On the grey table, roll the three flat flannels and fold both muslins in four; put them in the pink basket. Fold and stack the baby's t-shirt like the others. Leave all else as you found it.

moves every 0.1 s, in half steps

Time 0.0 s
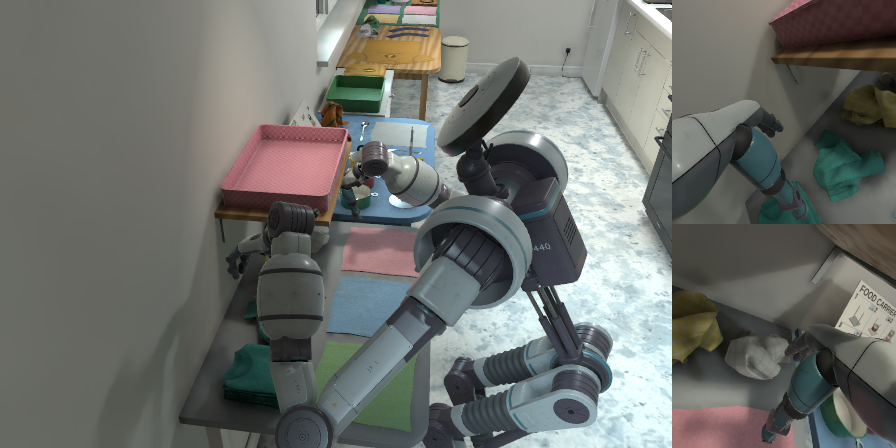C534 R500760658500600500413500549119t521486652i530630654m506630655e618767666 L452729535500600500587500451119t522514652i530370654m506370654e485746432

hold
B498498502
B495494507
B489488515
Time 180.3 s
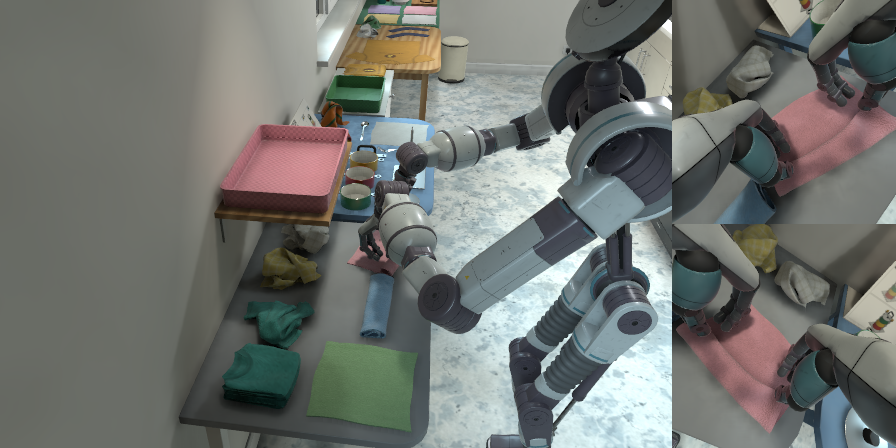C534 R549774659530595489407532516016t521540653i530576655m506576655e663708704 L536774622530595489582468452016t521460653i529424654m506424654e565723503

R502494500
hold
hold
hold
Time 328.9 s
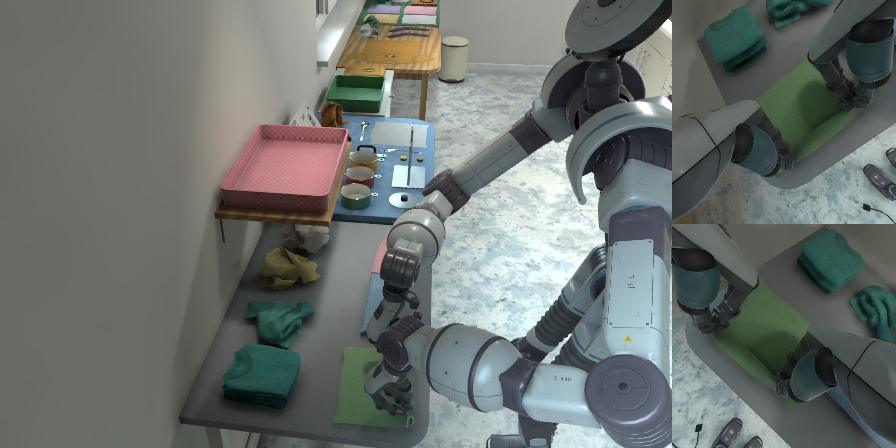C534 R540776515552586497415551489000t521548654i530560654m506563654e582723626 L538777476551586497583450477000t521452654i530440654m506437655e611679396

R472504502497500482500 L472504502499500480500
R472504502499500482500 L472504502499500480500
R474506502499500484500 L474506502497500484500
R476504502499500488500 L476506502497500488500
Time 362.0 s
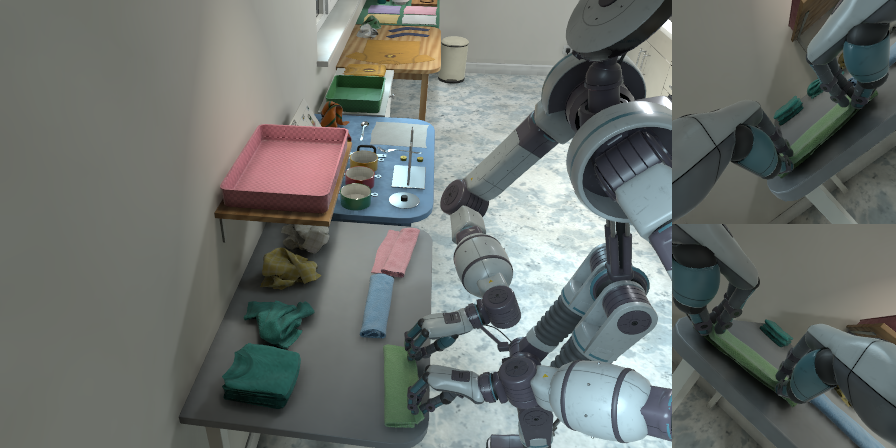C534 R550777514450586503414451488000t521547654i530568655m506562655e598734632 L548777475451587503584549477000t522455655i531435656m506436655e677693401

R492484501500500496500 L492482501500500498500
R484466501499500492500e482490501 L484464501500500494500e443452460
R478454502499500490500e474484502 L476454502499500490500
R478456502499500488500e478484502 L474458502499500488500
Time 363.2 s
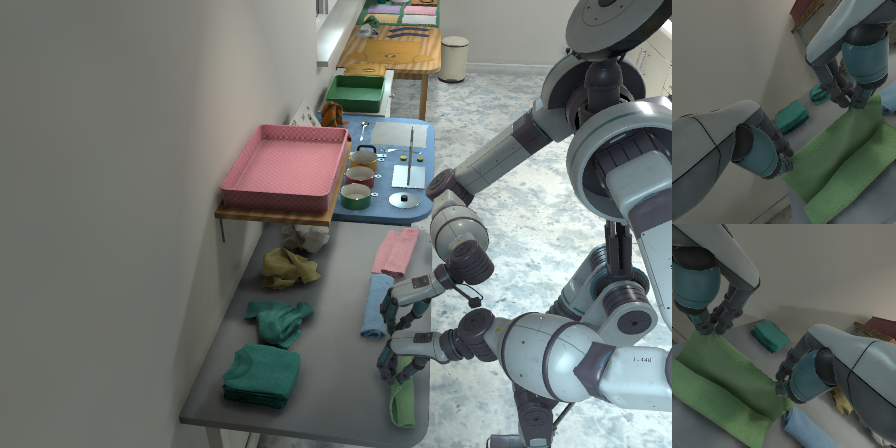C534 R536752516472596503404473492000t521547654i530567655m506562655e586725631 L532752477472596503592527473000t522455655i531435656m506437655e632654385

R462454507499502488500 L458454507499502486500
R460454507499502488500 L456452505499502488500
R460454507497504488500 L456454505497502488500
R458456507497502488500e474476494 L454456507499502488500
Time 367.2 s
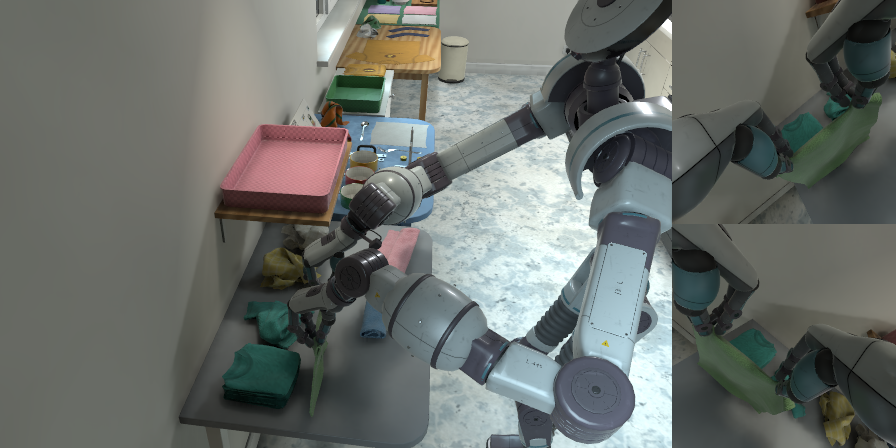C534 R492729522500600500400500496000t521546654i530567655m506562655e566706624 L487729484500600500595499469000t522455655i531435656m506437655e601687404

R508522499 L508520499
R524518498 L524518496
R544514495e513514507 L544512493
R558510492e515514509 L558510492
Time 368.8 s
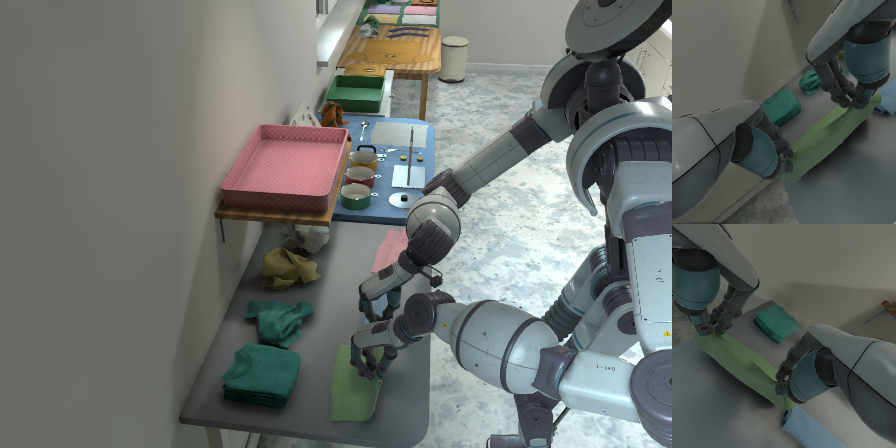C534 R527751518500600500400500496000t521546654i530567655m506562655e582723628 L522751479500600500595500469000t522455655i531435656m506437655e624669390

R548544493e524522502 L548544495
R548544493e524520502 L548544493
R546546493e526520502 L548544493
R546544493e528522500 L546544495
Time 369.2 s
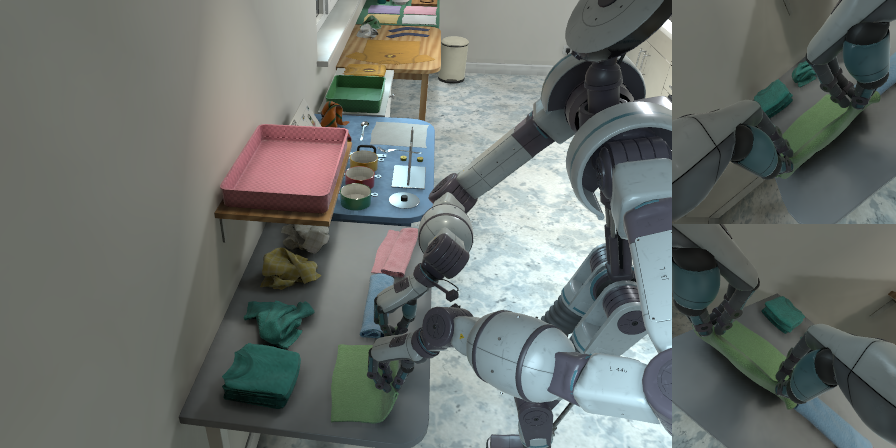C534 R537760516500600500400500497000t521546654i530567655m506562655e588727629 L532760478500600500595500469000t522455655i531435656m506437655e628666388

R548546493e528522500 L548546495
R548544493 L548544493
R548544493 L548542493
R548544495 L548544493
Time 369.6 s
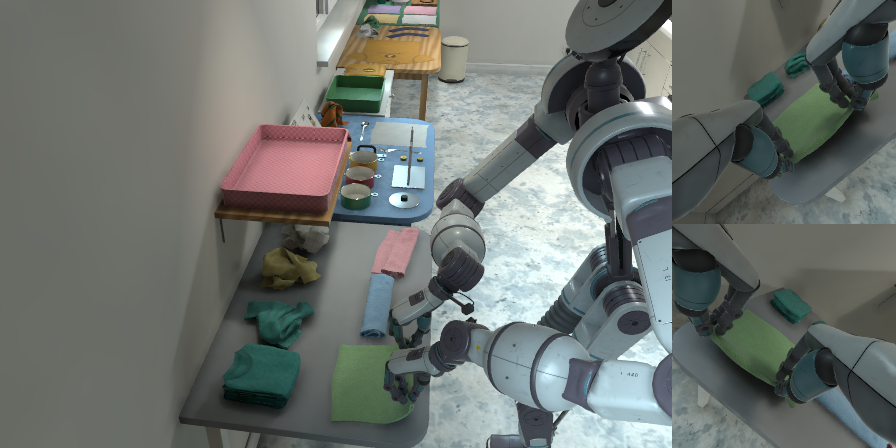C534 R547769515500600500400500496000t521546654i530567655m506562655e594732629 L541769477500600500595500469000t522455655i531435656m506437655e631665387

R546544495 L544544493
R528532496500500496500 L528532496500500496500
R510520499499500490500e502502498 L510520499499500490500
R496512500499500488500 L498512500497500488500
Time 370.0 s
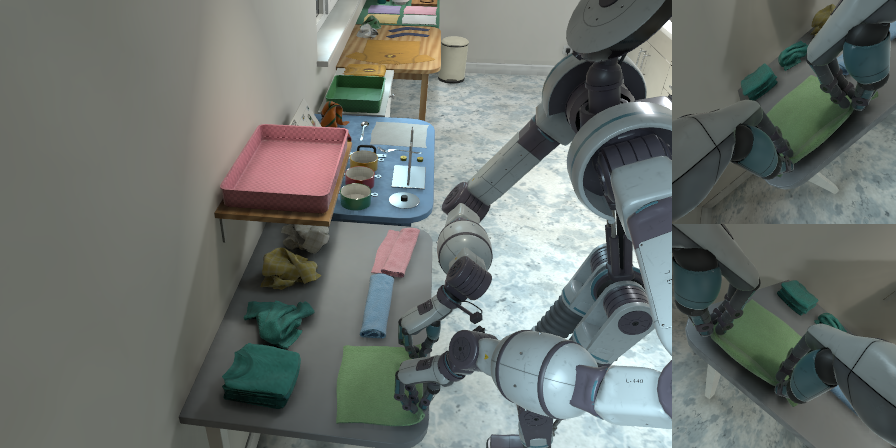C534 R552775514504600500400504497000t521546654i530567655m506562655e598735629 L546775476504600500595496469000t522455655i531435656m506437655e634667387

R496512500499500488500 L496512500497500488500
R500508500499500492500 L498508500499500492500
hold
hold
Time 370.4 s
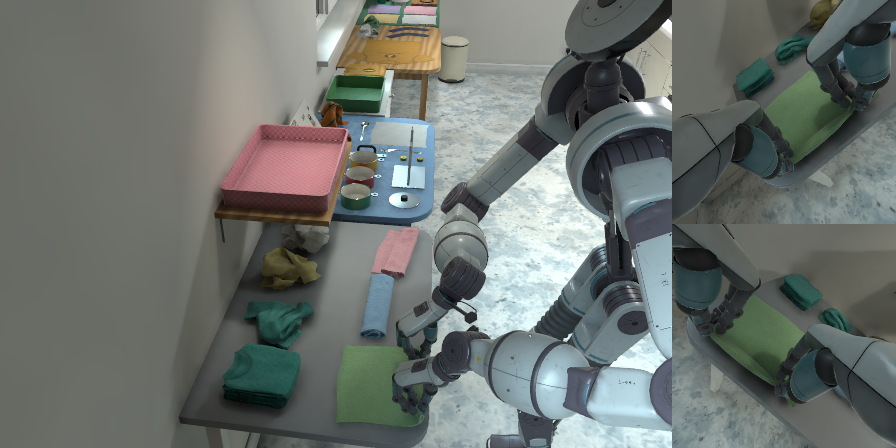C534 R552776514508600499400508496000t521546654i530567655m506562655e598735628 L546777476508600499595492469000t522455655i531435656m506437655e632669388

hold
L500500500
hold
hold
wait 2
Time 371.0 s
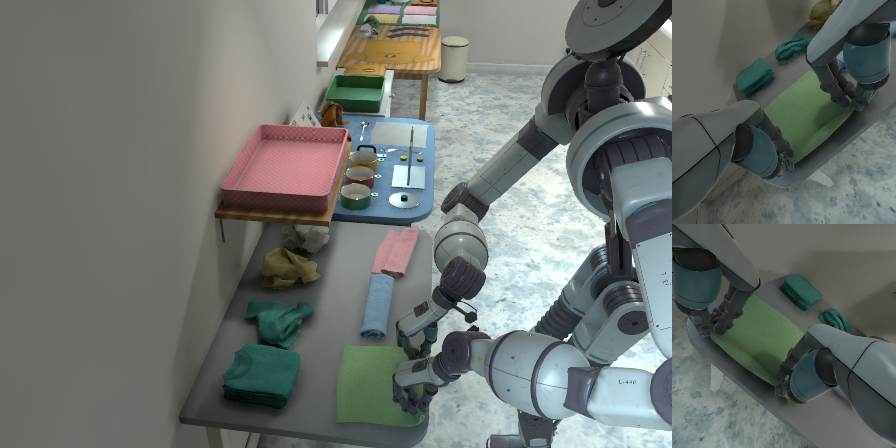C534 R552776514508600499400508496000t522546654i530567655m506562655e598735628 L546776476508600499595492469000t522455655i531435656m506437655e632668388

R492500501498500498500 L494500500500500498500
R486498503 L486498503
R480498503500500498500 L482496503500500498500
R482498503500500498500 L482498503500500498500
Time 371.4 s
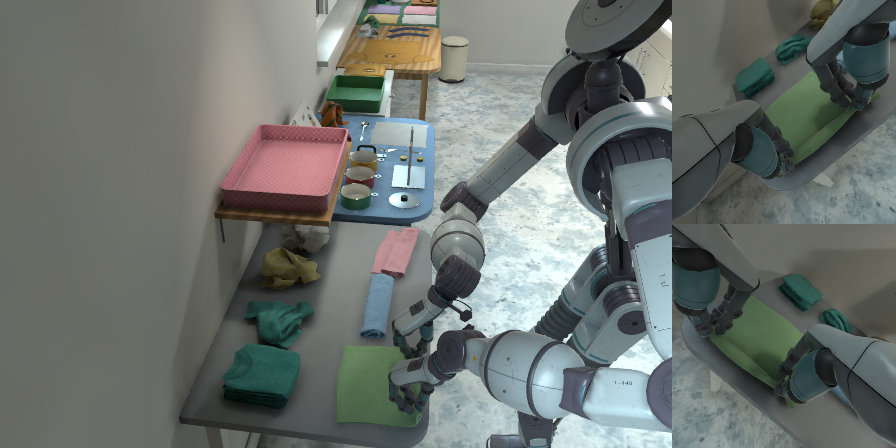C534 R549776515510600499401510496000t522546654i530567655m506562655e597735629 L544776476510600499595490469000t522455655i531435656m506437655e631670389

R482500501500500498500 L482500501
R482502503 L480504503
R480504503 L480504503
R480506503 L482506503
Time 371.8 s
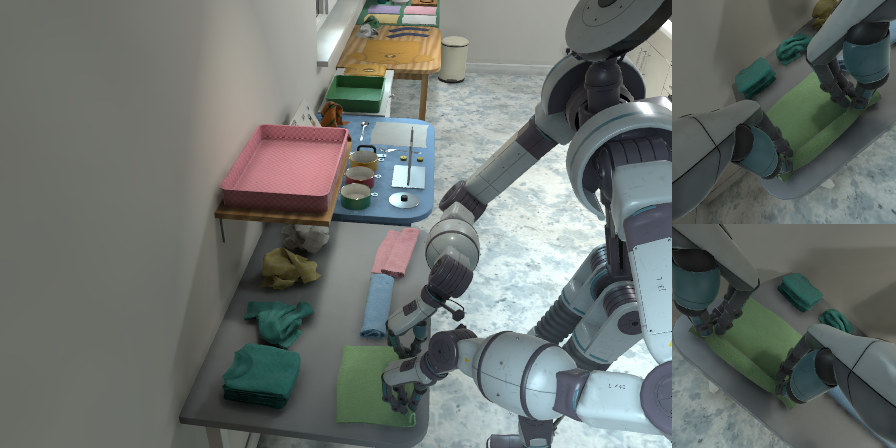C534 R545777515510599499401510496000t522546654i530567655m506562655e596734629 L540777477510599499595490469000t522455655i531435656m506437655e631674390

R484506501500500502500 L484506501
R488506501500500504500e494494502 L488508501500500502500
R490508501500500506500 L488508501500500506500
R490508503 L490506501
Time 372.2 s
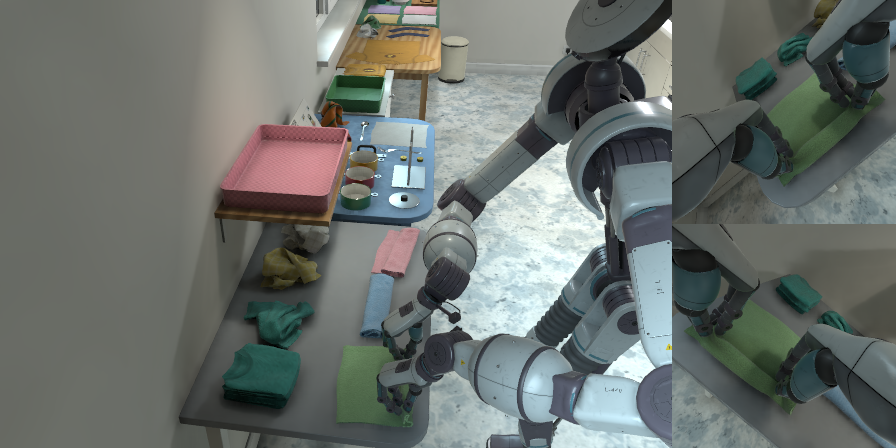C534 R542778515508600499400508496000t522546654i530567655m506562655e595733629 L537778477508600499595492469000t522455655i531435656m506437655e631677391

R494506502500500502500 L494504500
L496502500500500502500
hold
L500500500
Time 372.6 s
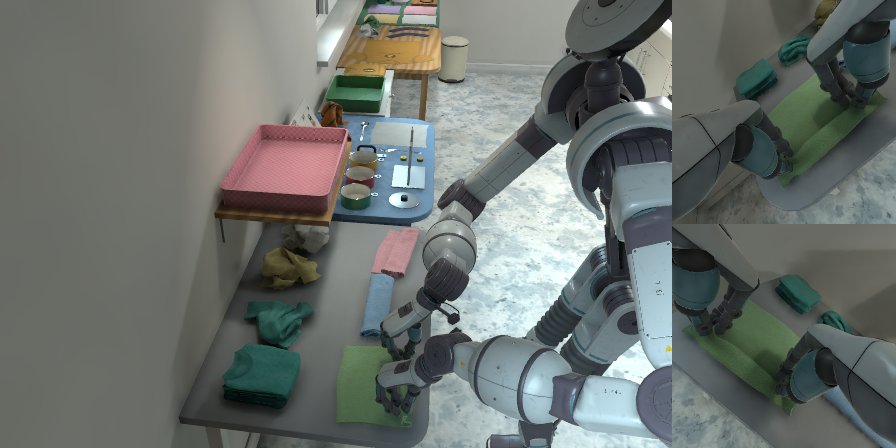C534 R542779516507600499400507496000t522546654i530567655m506562655e595733629 L536779477507600499595493469000t522455655i531435656m506437655e631679392

hold
Lt501485496
Rt500507497i500497498m500501499 Lt500490497i499504498m500499499
Rt500499498i500504499m500509499 Lt500498498i499492501m500492500
Rt500495499i500507499m500513500 Lt500504499i499492499m500488500
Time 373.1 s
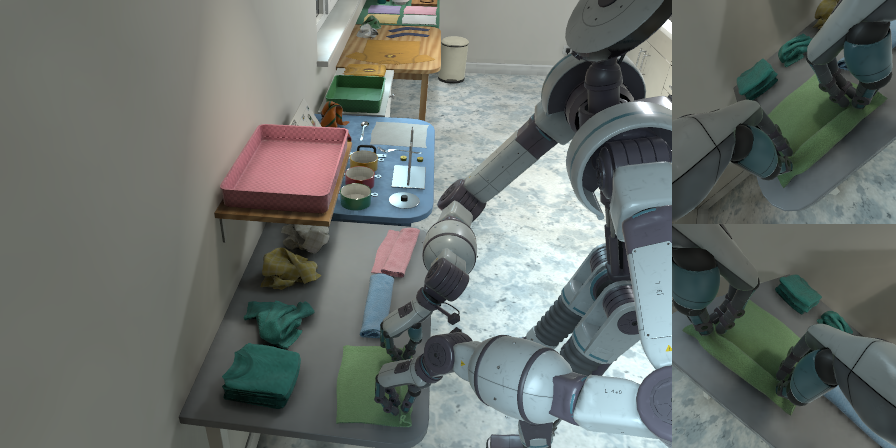C534 R542779516507600499400507496001t521546653i530569654m506567654e595733629 L536779477507600499595493469002t521454654i530431656m506432654e631679392

Rt500493500i500507500m500512500 Lt500506499i500491499m500489500
Rm500506501 Li500494499m500494500
Rt500498500 Lt500502500i500497500m500499500
hold
Li500501500
hold
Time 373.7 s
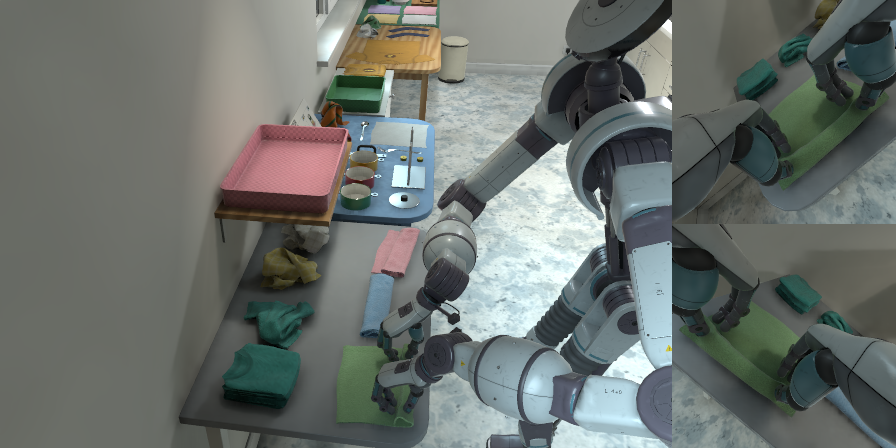C534 R542779516507600499400507496014t521541653i530575654m506576655e595733629 L536779477507600499595493469014t521460653i530425655m506425654e631679392

hold
R502490500500500506500 L502490500500500506500
R506480500501500512500 L506482500501500512500
R512482497503500516500 L514482499501500514500e515472487
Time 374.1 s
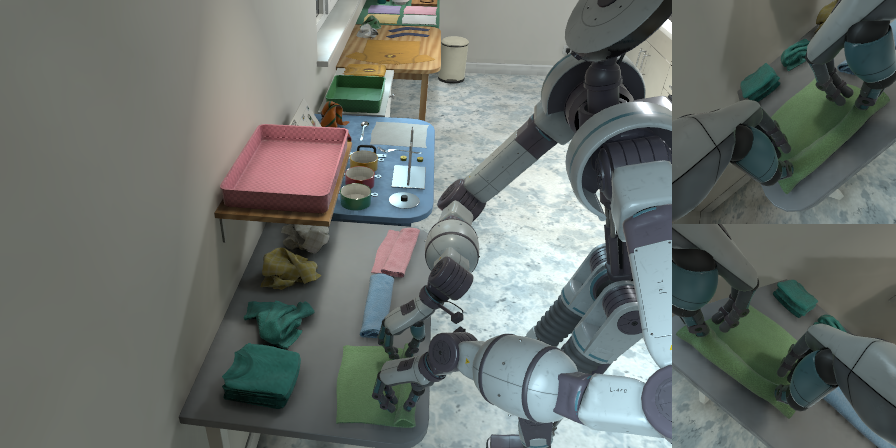C534 R542776516502600499400502496014t521541653i530575654m506576655e595733629 L537776477502600500595498469014t521460653i530425655m506425654e632677391

R518490497503500516500 L518490497501500514500
R522496496503500514500 L520494497503500514500
R520494497503500514500 L518494497503500514500
L514496499501502510500
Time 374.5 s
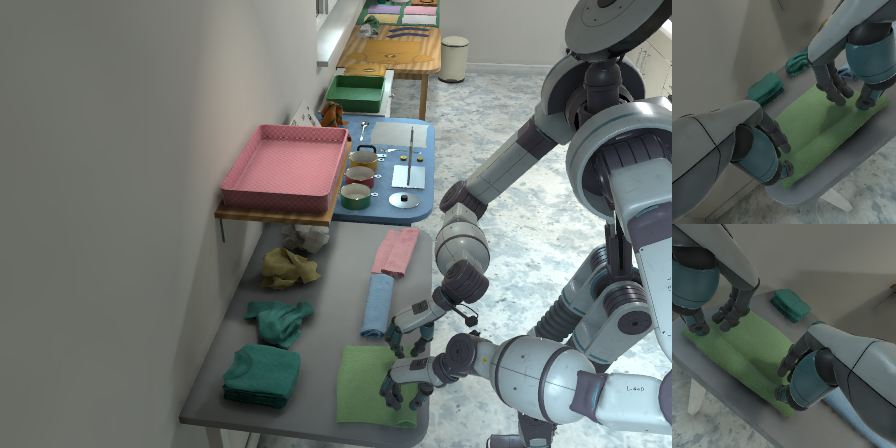C534 R546775515492600501400492496014t521541653i530575654m506576655e597734629 L540775477492600501595508469014t521460653i530425655m506425654e637673389

hold
R500500500500500500500
Re496494502
hold
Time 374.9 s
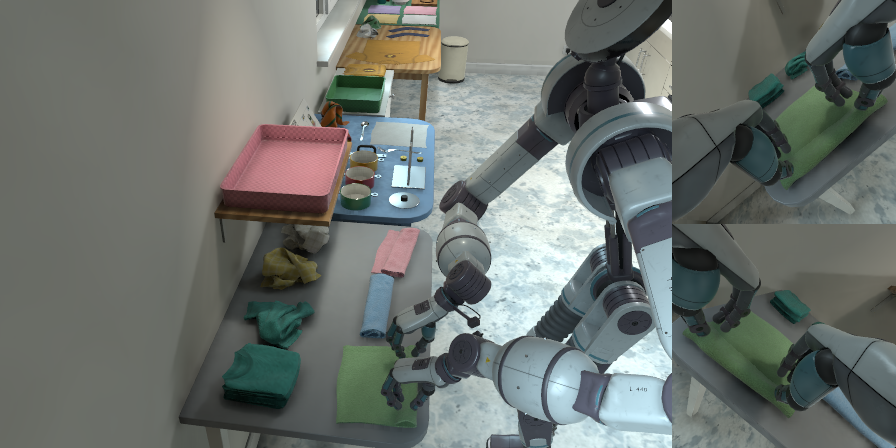C534 R546775515491600501400491496014t521541653i530575654m506576655e597734629 L540775477491600501595509469014t521460653i530425655m506425654e638673389

hold
R506504500500498502500 L508504499500498502500
R512506499500498504500 L514504497500496504500
R514506499500498504500 L522506496500496504500
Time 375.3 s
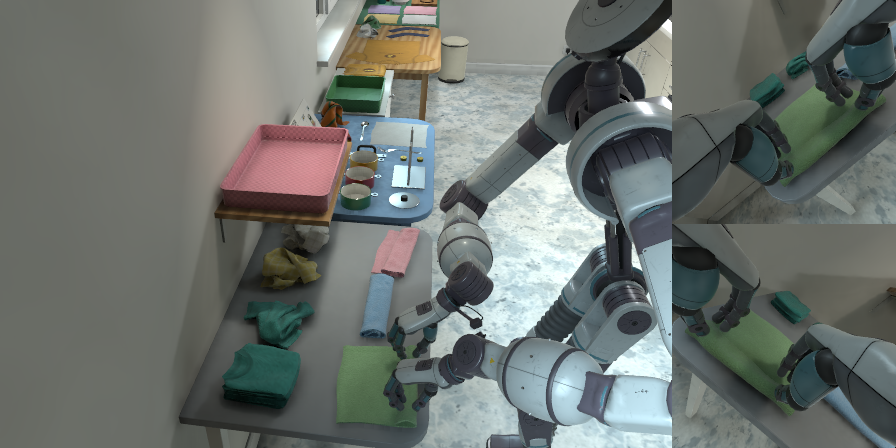C534 R547776515490599501401490495014t521541653i530575654m506576655e597734630 L542775476490599501595510470014t521460653i530425655m506425654e640673389

R516506497500496504500 L520506497500496504500
R514506497500496506500 L520508499500498506500
R514508497500496506500 L516508499500498506500
R508510497 L512510499e518510503
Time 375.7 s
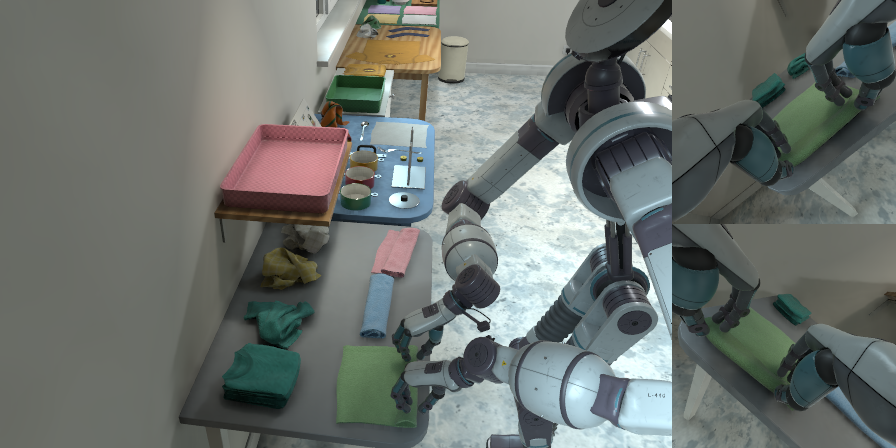C534 R550777514486599501401486493014t521541653i530575654m506576655e598735631 L546777476486599501595514472014t521460653i530425655m506425654e646675389

R504514500500500502500 L506514500500498502500e510512503
R500516500 L502518500e508516505
R500516500500500502500 L500516500500500502500
R500516500 L500516500
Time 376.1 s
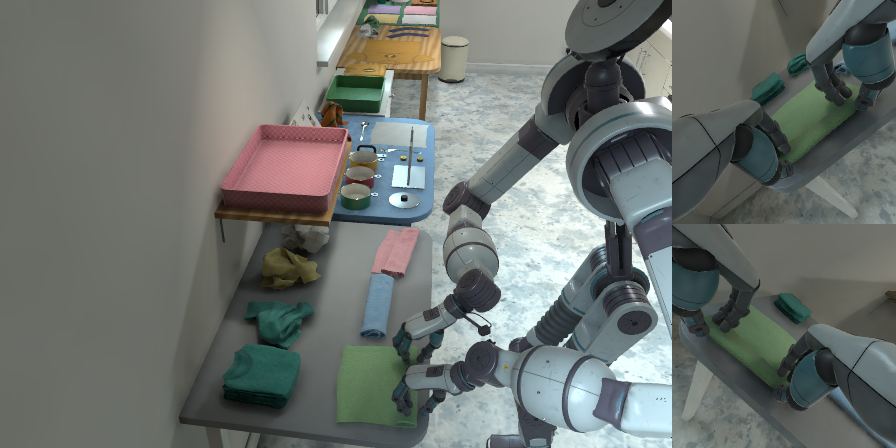C534 R550780514485599501401485493014t521541653i530575654m506576655e599736631 L546780476485599501595515472014t521460653i530425655m506425654e648678390

R502518500500500502500 L502518500
R500510500
L500504500
Rm500499499
hold
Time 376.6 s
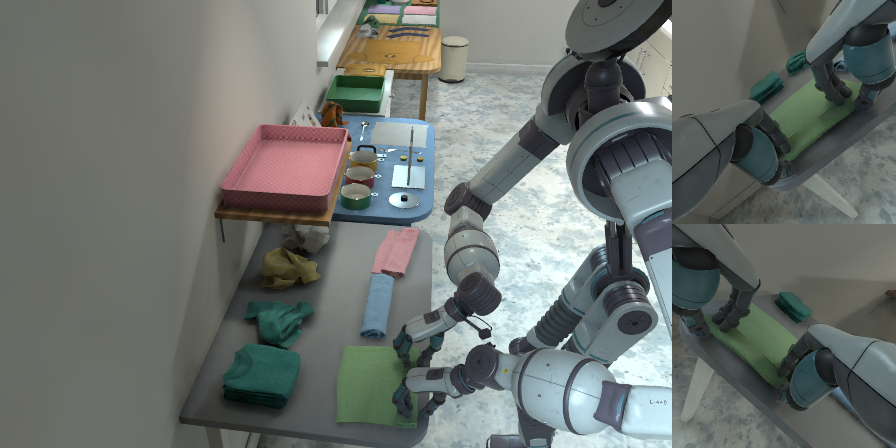C534 R550782514484599501401484493014t521540653i530575654m506575654e600736631 L546782476485599501595515472014t521460653i530425655m506425654e649680391

Rt500501500i500499500m500497499 Lt500498500i500502500m500501500
Rt500504500i500495500m500495500 Lt500494500i500505500m500505500
Li500506500
Rt500504500i500495500m500496500 Lt500494500i500506500m500505500
Rt500504500i500495500m500495500 Lt500495500i500506500m500505500
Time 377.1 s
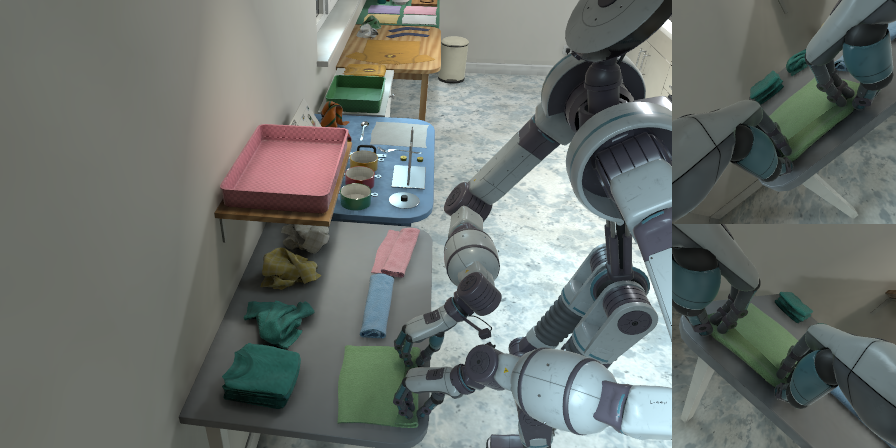C534 R550782514484599501401484493007t522544653i530571655m506571655e600736631 L546782476485599501595515472004t521454654i530430655m506429655e649681391

Ri500494500m500495500 Lt500494500i500507500m500505500
Rt500505500i500494500m500494500 Lt500494500i500508499m500506500
Rt499505500i500493499m500493499 Lt500492499i500507498m500506499
Rt499506500i500493499m500493499 L500502498500500500500t500496499m500507499
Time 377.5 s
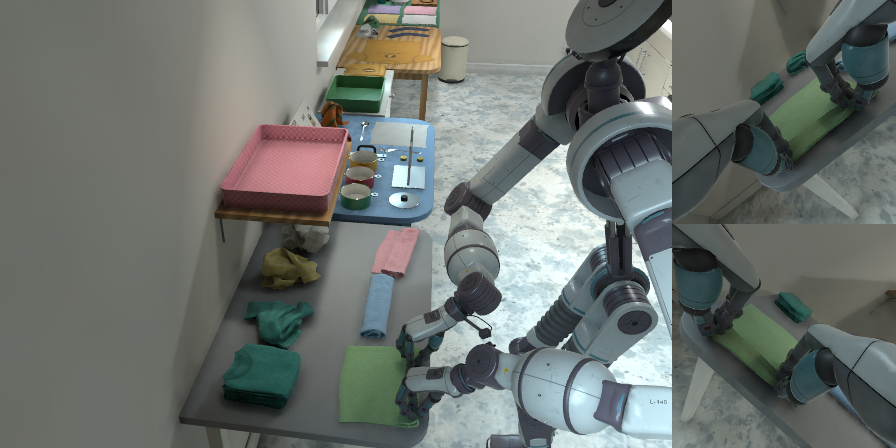C534 R550781514484599501401484493000t522546654i530566656m505566655e600736631 L546781476485599501595515472000t522452655i530436655m506433656e649680391

Rt499507499 Lt500491497i500506498m500503498
Rt500506498i500495498 Lt500487496i499506498m500504498
Rt500511497i500493498m501494498 L500504498500500500500t501485496i499506498
Rt501513496i499494498m501494497 L500504498t501486496m500504498
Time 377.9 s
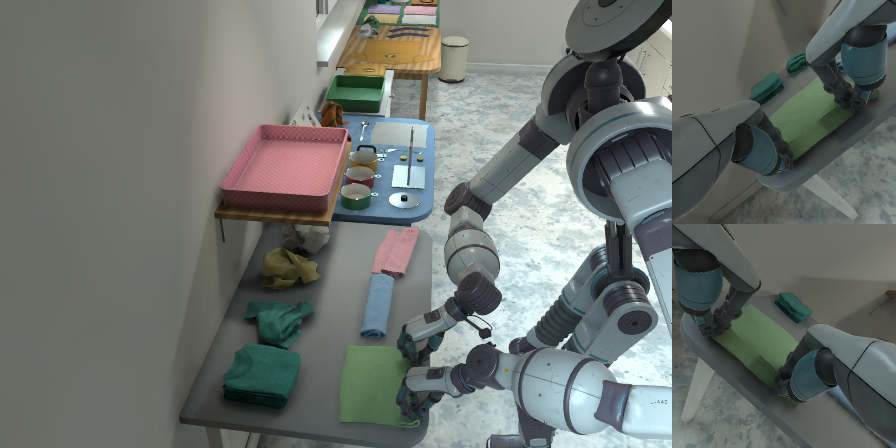C534 R550781514484599501401484493000t522547654i530559654m505564656e600736631 L546781476485599502595515472000t521451655i530439654m506435655e650680391

hold
hold
Ri500494498
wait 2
R504498502500500496500e494494500 L504498496500500496500
R508492499499500492500 L508492495499500492500
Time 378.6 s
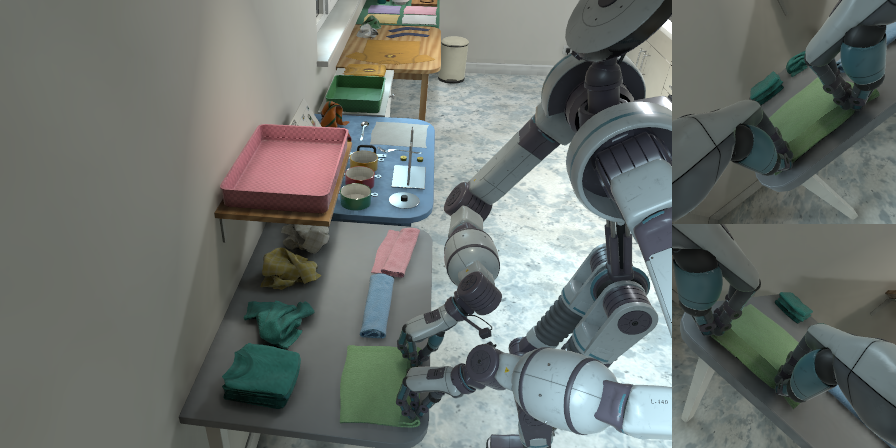C534 R551781514485599501401485493000t521548654i530560654m505564656e600736631 L547781476485599502595515472000t520451654i530439655m506435655e649680391

R512490499499500490500 L512490495497500490500
R518492499499502488500 L516492497497500488500
R520494499499502488500 L518492499499502488500
R522494496499502488500 L518494497499502488500
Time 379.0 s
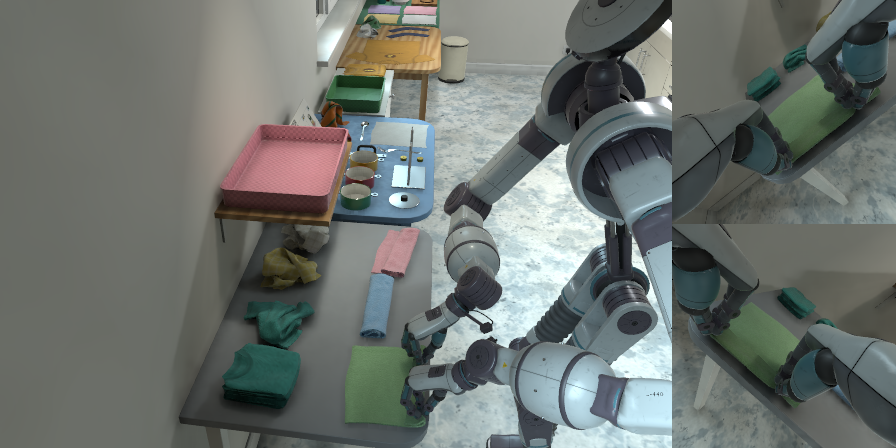C534 R554779514493600501400493494000t521548654i530560654m505563656e600736630 L550779475493600501596507472000t520450654i530439654m506435655e644673388

R522494494499502488500 L518496497499502488500
R520494495499502488500 L516496497497502488500
R508496499499500484500 L508496499497500484500
R498496502499500482500 L498494500499500482500
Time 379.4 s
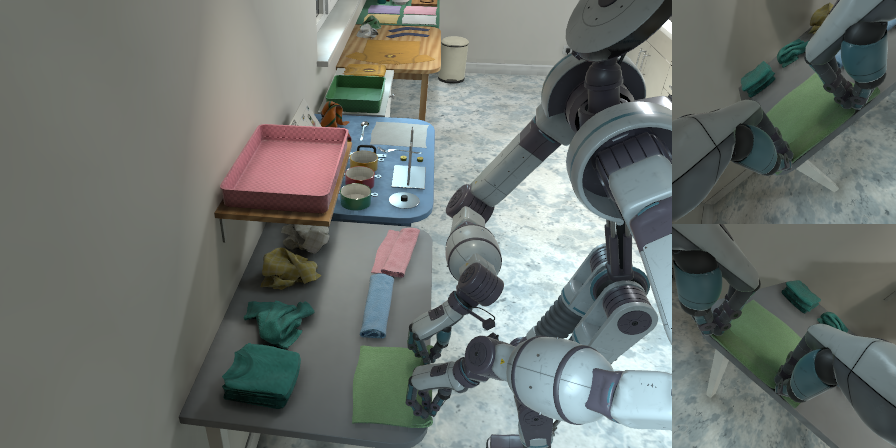C534 R558778513502600500400502495000t521548654i530560654m505563655e602737629 L554779475502600499596498471000t520451654i530439654m506435655e639667387

R490494503499500480500e488494497 L490492501499500480500
R492494501497500480500e486494497 L490494499497500480500
R488494501496500478500 L488496501496500478500
R488496501496500476500 L486496501498500476500
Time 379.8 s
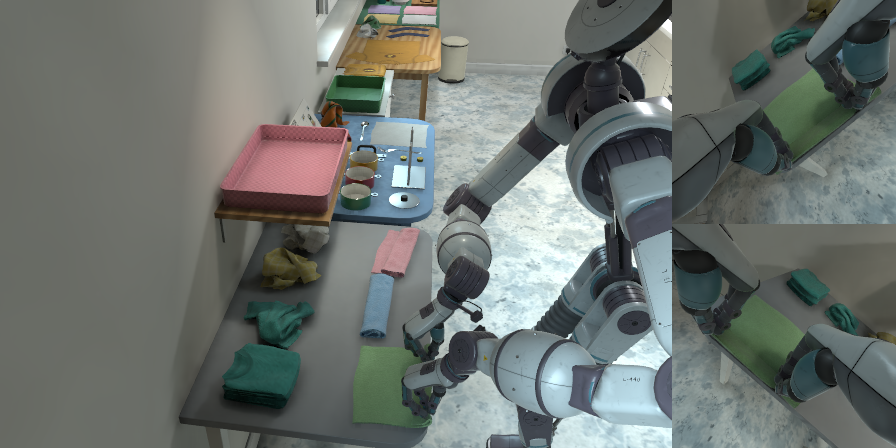C534 R557777513516599498401516494000t521548654i530560654m505563655e599736628 L552777475516599497594484471000t520450654i530439654m506435655e632666387

R484494503496500476500 L484494503498500474500
R484496503498500476500 L486496503498500476500
R490498501499500484500 L490496503499500484500
hold
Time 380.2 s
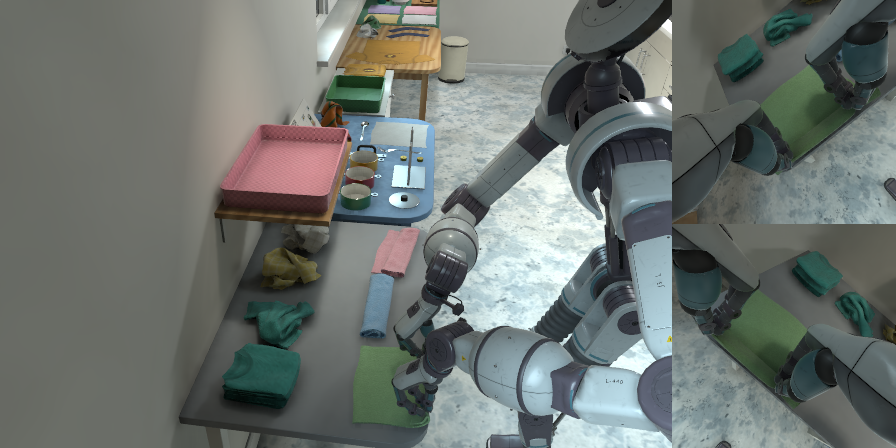C534 R555776514531595497405531494000t521548654i530560654m505563655e598735626 L550776475531595497591470471000t520450654i530439654m506436655e628672390

hold
hold
hold
hold
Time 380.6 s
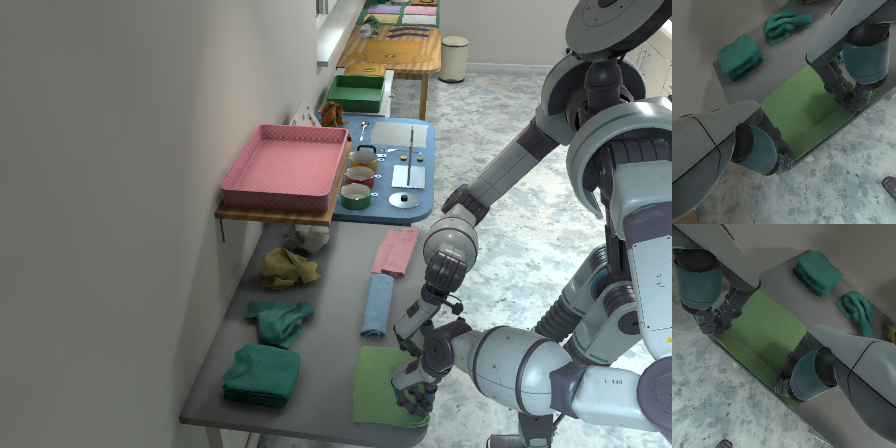C534 R555776513531595497405531494000t521548654i530560654m505563655e598735626 L550776475531595497591469471000t520450654i530439654m506436655e628672390

hold
L500502500
hold
hold
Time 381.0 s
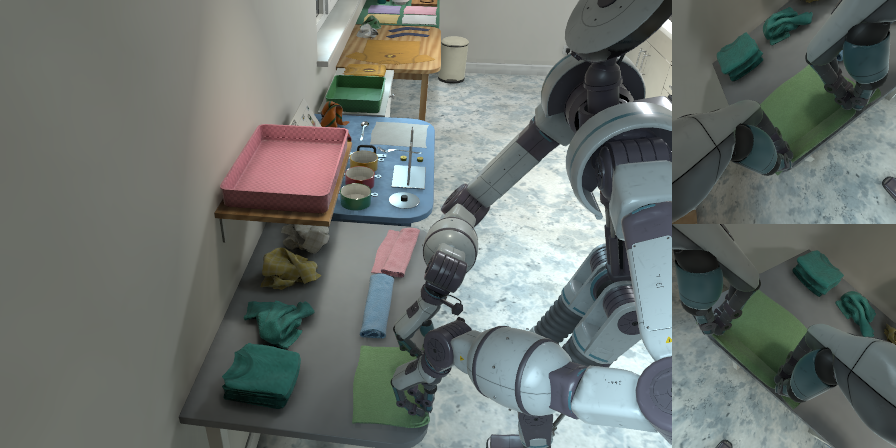C534 R555776513531595497405531494000t521548654i530560654m505563655e598735626 L550776475531595497591469471000t520450654i530439654m506436655e628672390

hold
R490500503499500488500 L490500499497500488500
R480500503496500476500 L480500499496500476500
R472500504496500470500 L472500504496500470500
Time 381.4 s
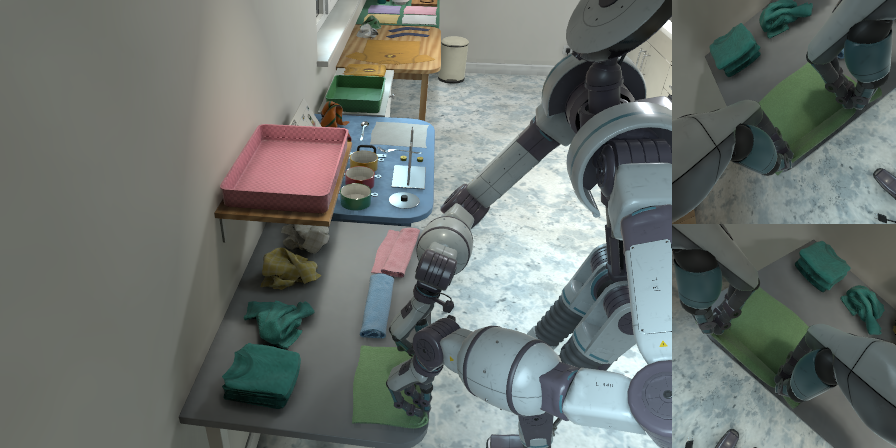C534 R553776514540591495409540493000t521548654i530560654m505563655e597735625 L548776475540591495587460472000t520450654i530439654m506436655e626676392

R472502504496502470500e481488487 L472502504496500470500
R474502504496502474500 L474502504496500474500
R474500504496500478500 L476502504496500478500
R478504504499500480500 L478504504497500480500
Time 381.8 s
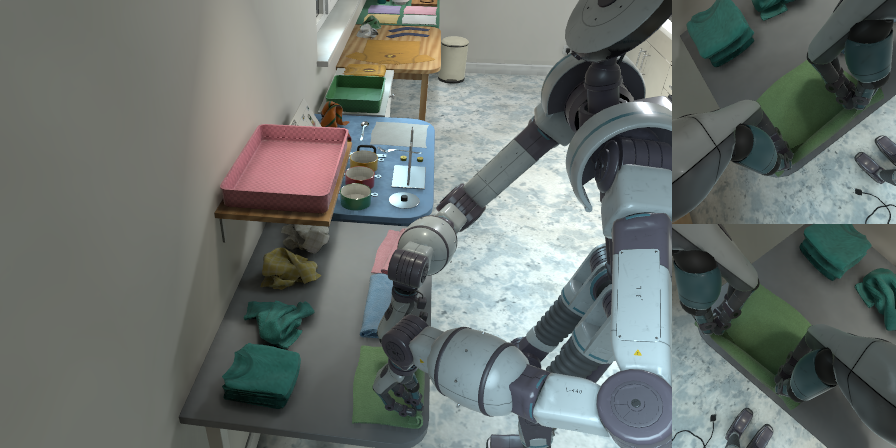C534 R548776514556583493417556493000t521548654i530560654m505563655e593733622 L544776476556583493579445473000t520450654i530439654m506436655e619688398

R476504504499500482500 L478504504497500480500
R478504504497500486500 L476504504499500484500
R478504502497500488500 L478506504499500488500
R480504503497500490500 L480506503497500490500
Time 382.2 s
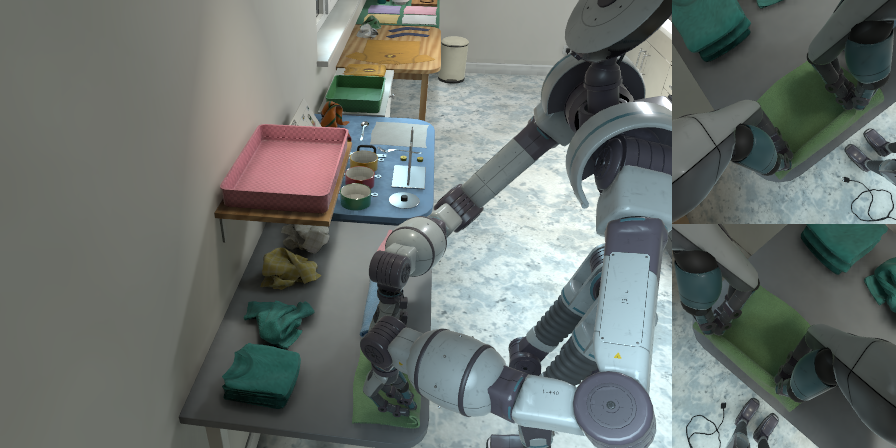C534 R544777515564576492424564492000t521548654i530560654m505563655e591732620 L540777476564576493573437474000t520450654i530439654m506436655e613695404

R482504503499500492500 L482504501497500492500
R488502503500500496500 L488502501
L496500500500500498500
hold
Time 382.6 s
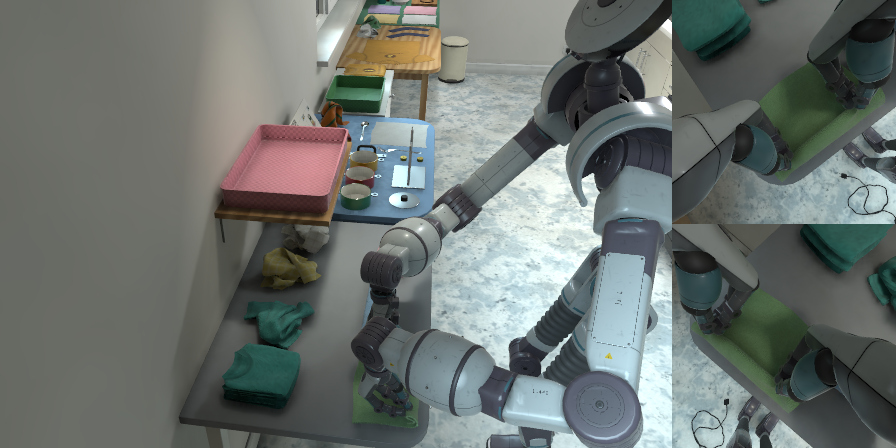C534 R542777515567574492425566492000t521548654i530560654m505563655e589731618 L538777477567574492570434474000t520450654i530439655m506436655e610697406

hold
L500500500
hold
R498502500500500504500 L498500500500500504500
R496502500501500512500 L498500500501500512500
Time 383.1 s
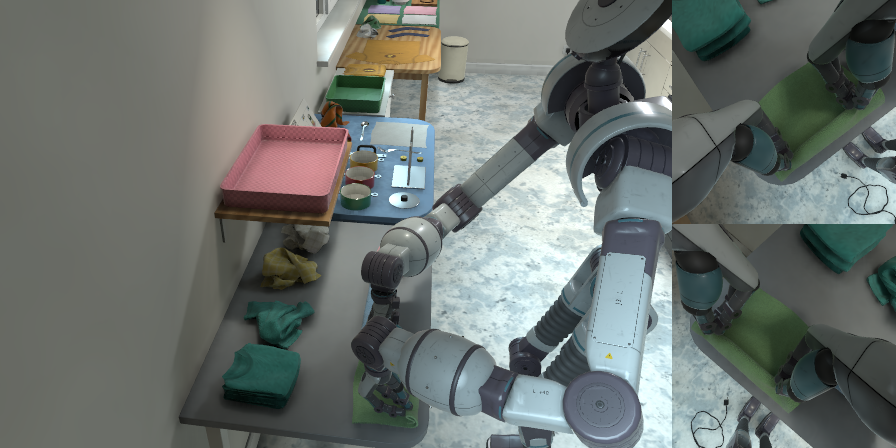C534 R542777515566575492425565492000t521548654i530560654m505563655e590731618 L538777477566575492571435474000t520450654i530439655m506436655e610697406

R496500500503500520500 L498500500501500520500
R498500500504500522500 L498500500504500522500
R498498500504500522500 L498500500504502524500
R500502500502500522500 L498502500504500524500
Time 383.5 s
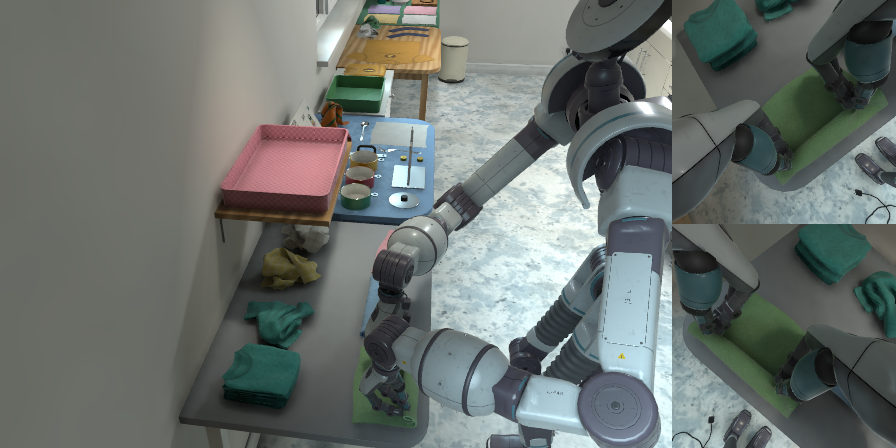C534 R541778515555584494416554493000t521548654i530560654m505563655e591731621 L537778477554584493580446473000t520450654i530439655m506436655e615694402

R500502500502500522500 L500500498502500522500
R500502500504500522500 L500500500504500522500
R500500500503500518500 L500500500503500518500
hold
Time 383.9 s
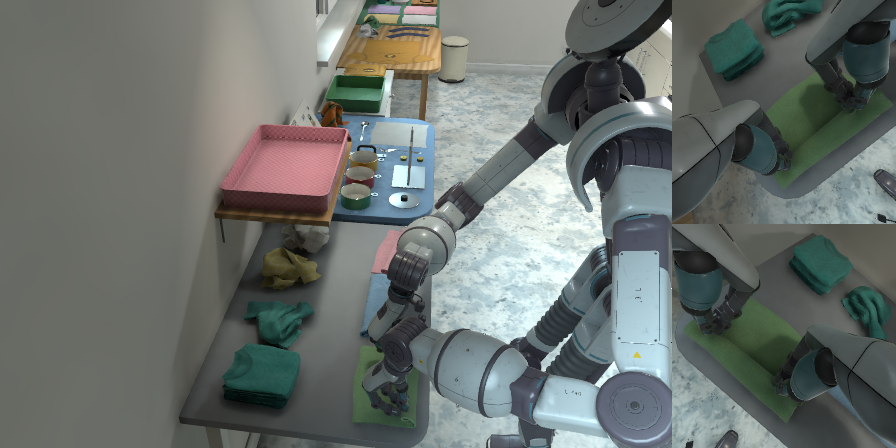C534 R540778515542591495409541494000t521548654i530560654m505563655e592732624 L536778477542591495587459472000t519450654i530439655m506436655e620690399

hold
hold
hold
hold
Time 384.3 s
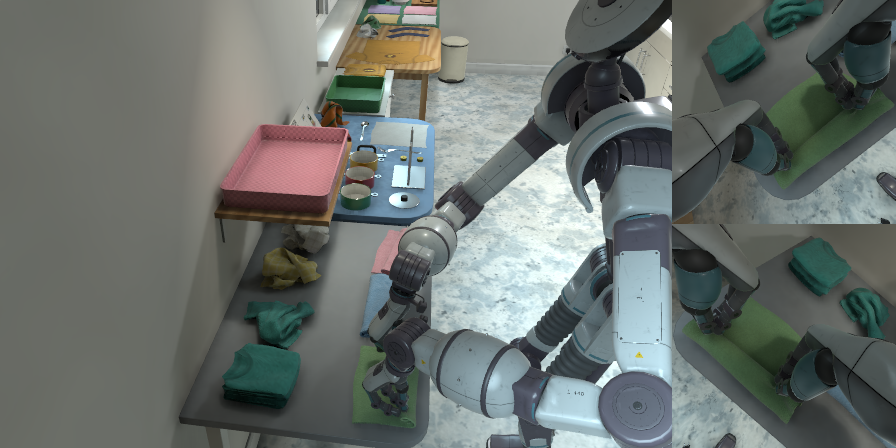C534 R540778515541591495409541494000t521548654i530560654m505563655e592732624 L536778477541591495587460472000t519450654i530439654m506436655e620689398

hold
Rt501509497i499497499m501497498 Lt503491497i500504499m500501499
Rt500502498i500505500m500504499 Lt502499499i500495501m500495500
Rt500495499i500510500m500511499 Lt502507499i500494499m500490500
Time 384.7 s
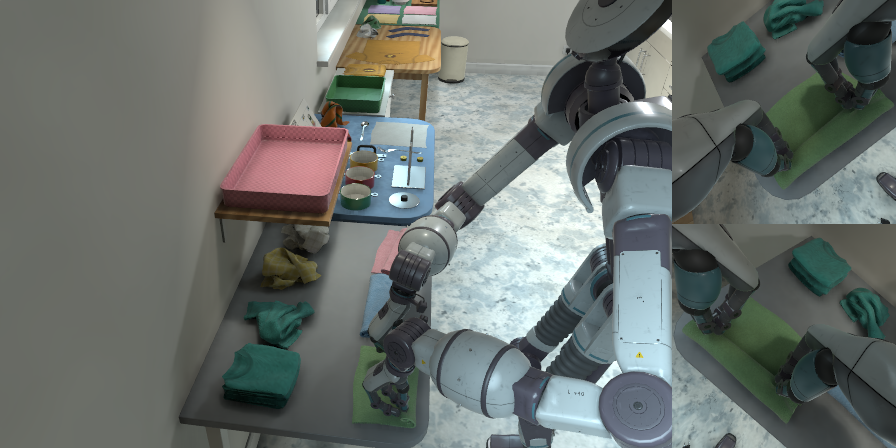C534 R541778515541591495409541494000t521547653i530562655m506565654e592732624 L536778477541591495587460472000t519451654i530438655m506433654e621689398

Rt500493500i500514501m500512500 Lt502509499i500487501m500490500
Li500488501
Ri500507500m500503500 Li500492500
Rt500499500
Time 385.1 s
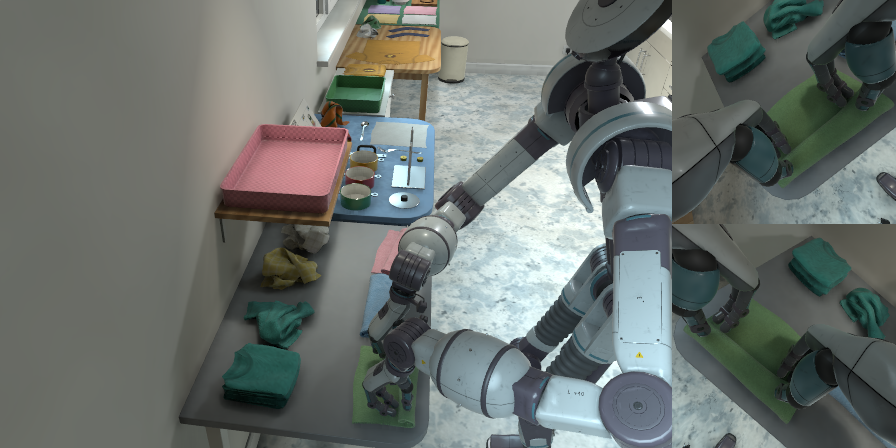C534 R541778515541591495409541494014t521541654i530575655m506575654e592732624 L536778477541591495587460472014t521459653i530425655m505425654e620689398

hold
hold
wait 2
R498498500501500508500 L498500500501500508500
R496498500501500516500e499496512 L498500500501500516500
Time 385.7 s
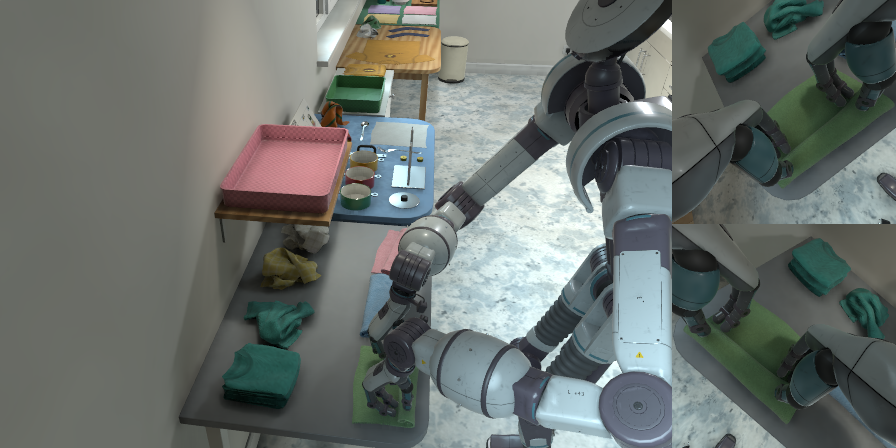C534 R540778515539592495408539494014t521541653i530576655m506575654e592732624 L535778477539592495588461472014t521459653i530425654m505425654e621689398

R498498502503500520500 L498498498501500520500
R498498502503500520500 L498498500501500520500
R500500500503500520500 L500500500504500522500
R498500500502500522500 L500500500504500522500
